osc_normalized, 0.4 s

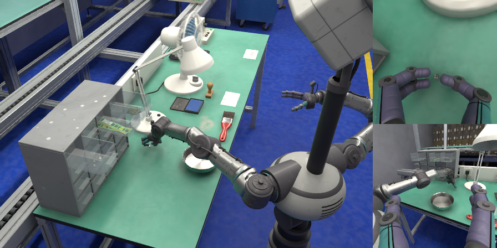R 229 -86 295, 33 94 -7, 94 -33 3, 83, tips 0 -50 96, 8 49 97, -8 49 97. L 552 335 17, 52 14 -84, -17 -95 -26, 10, tips 0 12 85, 8 -10 85, -8 -9 85. Camera -590 749 1022, 71 -37 -60, -46 -89 0

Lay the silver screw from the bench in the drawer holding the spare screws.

[0.000, 0.000, 0.000, 0.000, 0.000, 0.000, -1.00, 0.000, 0.000, 0.000, 0.000, 0.000, 0.000, 0.000, 0.000, 0.000, 0.006, 0.004, -0.062, 0.000, 0.000, 0.000, 0.64, 0.000, 0.001, -0.007, 0.000, 0.000, 0.000, 0.000, -0.007, -0.001]
